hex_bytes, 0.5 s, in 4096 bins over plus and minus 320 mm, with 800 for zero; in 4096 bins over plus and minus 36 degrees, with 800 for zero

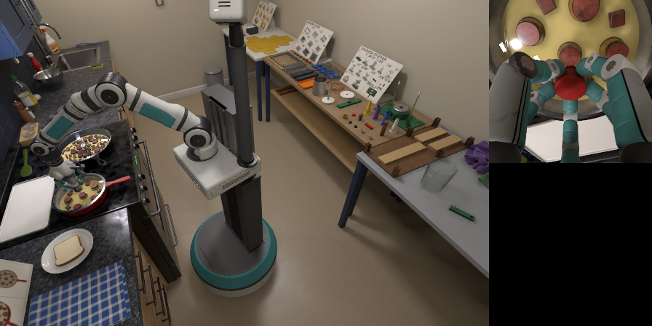R -864 892 826, 0 100 0, -82 0 -57, 32, tips 0 -24 147, 23 -7 148, 15 19 147, -14 20 147, -23 -8 146. Base. Camera 1125, -5 70 72, 100 7 0

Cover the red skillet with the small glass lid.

801800803800800800B208007C37FF83A7E97FA8288337FA7D78337FA7BF7E9800800800800
